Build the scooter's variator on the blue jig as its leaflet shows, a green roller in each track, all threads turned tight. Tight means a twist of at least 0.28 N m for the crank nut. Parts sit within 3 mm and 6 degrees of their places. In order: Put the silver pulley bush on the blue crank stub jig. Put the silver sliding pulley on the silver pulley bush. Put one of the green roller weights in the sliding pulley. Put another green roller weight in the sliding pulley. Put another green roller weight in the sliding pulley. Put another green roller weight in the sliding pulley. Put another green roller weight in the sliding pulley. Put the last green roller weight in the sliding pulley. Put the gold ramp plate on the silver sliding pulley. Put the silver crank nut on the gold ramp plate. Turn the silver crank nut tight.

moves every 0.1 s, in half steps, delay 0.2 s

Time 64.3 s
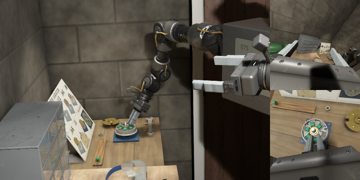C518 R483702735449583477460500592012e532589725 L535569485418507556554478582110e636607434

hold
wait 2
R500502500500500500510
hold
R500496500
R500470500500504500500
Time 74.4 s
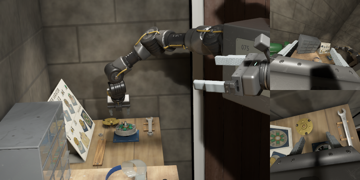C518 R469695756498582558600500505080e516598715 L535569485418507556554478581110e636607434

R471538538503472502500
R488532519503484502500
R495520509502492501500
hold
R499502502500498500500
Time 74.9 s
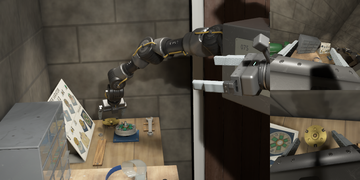C518 R458704770481580557595500531110e513608709 L535569485418507556554478581110e636607434

R500500500
hold
hold
hold
R497514508
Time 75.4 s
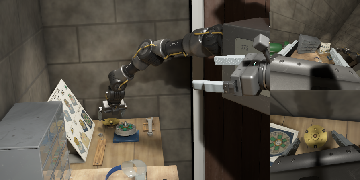C518 R458705771481580557595500532110e513608709 L535569485418507556554478581110e636607434

R493528515
R495534514
R497526508
R500514503
hold
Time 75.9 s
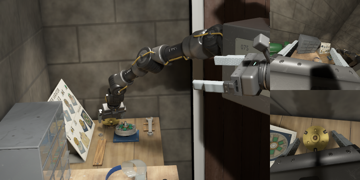C518 R457710773481580557595500532110e511615705 L535569485418507556554478582110e636607434

hold
R500500500500500500460
R498502499500500500460
R498504499500500500460
R500502500500500500460
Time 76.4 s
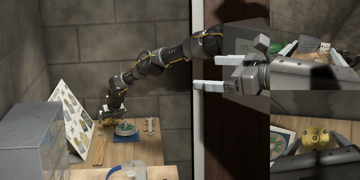C518 R458711773481580557595500532105e511619703 L535569485418507556554478581110e636607434

R500500500500500500460
R500500500500500500490
R500500500500500500490
R500500500500500500490
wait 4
R500472500500492500500
R498446499500484500500
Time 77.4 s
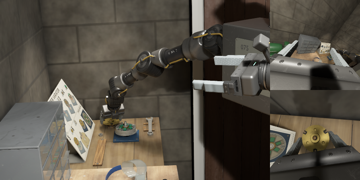C518 R457712773481580557595500532090e511619702 L535569485418507556554478581110e636607434

R499428502500472500500
R499436494499464502500
R504446488499460502500
R507458478500458500500
R514474465500458500500
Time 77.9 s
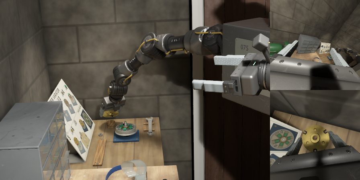C518 R457698772468580551584500554090e520598717 L535569485418507556554478581110e636607434

R521486456500458500500
R528494448500458500500
R529498446500458500500
R530500445499458502500
R531502443498458499500
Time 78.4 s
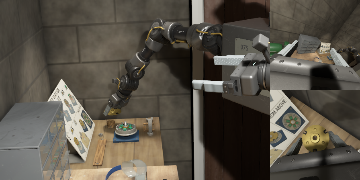C518 R462695761452580537560499580090e528587723 L535569485418507556554478581110e636607434

R532500442498458499500
R531500443500458500500
R531500443499456502500
R532500442499458502500
R532500442500458500500e515490507
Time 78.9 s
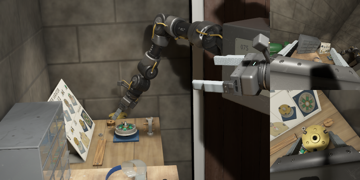C518 R469695748443580519531499595090e532582725 L535569485418507556554478581110e636607434

R533500444500460500500e509496505
R524500456500466500500e508496503
R520500470500476500500e502500501
R510500480500486500500
R507500491
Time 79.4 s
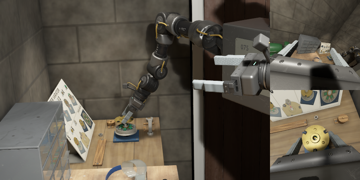C518 R476695734440580498497500600090e534580726 L535569485418507556554478581110e636607434

R502498494500496500500
hold
hold
hold
R501508498
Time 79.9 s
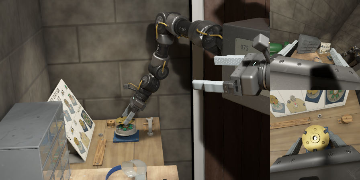C518 R477695733440580496493499600090e534580726 L535569485418507556554478581110e636607434

R502518497
R502524497
R501522498
R500520500
R500520500500498500500
R502512501500490500500
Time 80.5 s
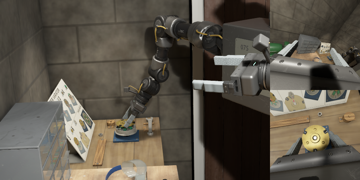C518 R477700732440580496493500600090e532584725 L535569485418507556554478581110e636607434

R501506498500484500500
R501500498500486500500
hold
hold
hold
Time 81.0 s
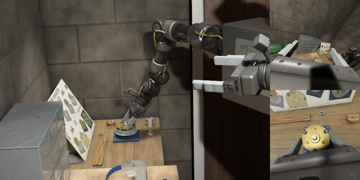C518 R477702733440580491485500599090e530587724 L535569485418507556554478581110e636607434

R501500498500500500516
hold
hold
hold
R499494502500500500460
R496466502500500497460
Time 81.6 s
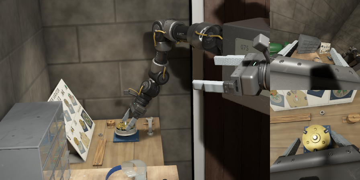C518 R477702732440580491485500599106e530587724 L535569485418507556554478581110e636607434

R486442505500500493460
R452454513502500491460
R418488525501500488460
R392514533501498486474
R389528536501500486500
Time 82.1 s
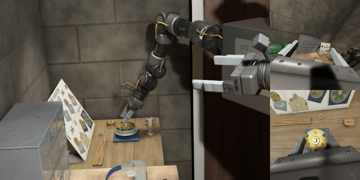C518 R472694734444582492485500599053e532581725 L536569485418507556554478581110e636607434

R407550529503500487500
R431566517504500488500
R460562507505500491500
R480546500502500494500
R496528499502500497500
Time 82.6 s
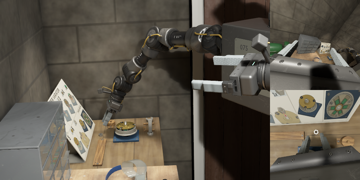C518 R450703741453588492484501599034e522598718 L535569485418507556554478582110e636607434

R498516499
hold
hold
hold
hold
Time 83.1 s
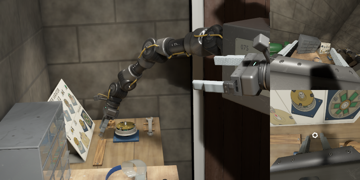C518 R447710741456590493484500599034e518607714 L535569485418507556554478582110e636607434

R490512497500496500500
R481522495500494500500
R482530494500494500500
R488524499
R497514500
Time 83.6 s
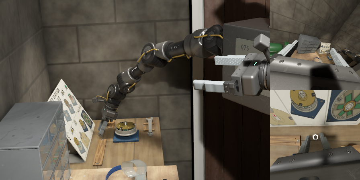C518 R445713740456590491481500598034e517612711 L535569485418507556554478582110e636607434

R502504501
hold
R501500498500500500466
hold
hold
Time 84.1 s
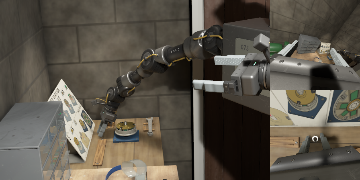C518 R444716740456589491480500598034e516618708 L535569485418507556554478581110e636607434

R500502500
hold
hold
hold
hold
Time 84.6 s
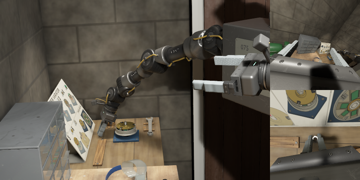C518 R444716740456589491480500598018e516618708 L535569485418507556554478581110e636607434

R497468500500498500500
R500436500500496500500
R506406502500496500500
R519402495500494500500
R547418488500492500500
R576446483498490499500
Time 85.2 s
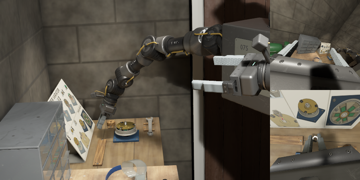C518 R445703740456589491478500598018e517605714 L535569485418507556554478582110e636607434

R596474478498490499500
R601492477498492499500
R597500476498492499500e549456525
R583500481
R559500485499496502500
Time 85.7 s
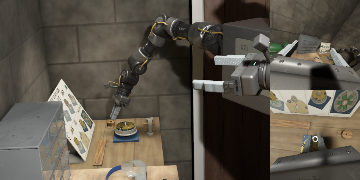C518 R465694735457590488471499596018e531584725 L535569485418507556554478581110e636607434

R537502491
R518502496500498500500
R508500499
R503500500
hold
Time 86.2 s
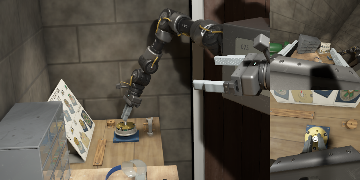C518 R477694733458589486469500595018e538578727 L535569485418507556554478581110e636607434

hold
R501506498
R501514498
R501518498
R500516500
R502510501
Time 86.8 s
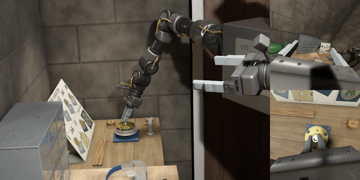C518 R477696732457589486469500595018e536579727 L535569485418507556554478581110e636607434

hold
hold
R503502500498500499510
hold
hold
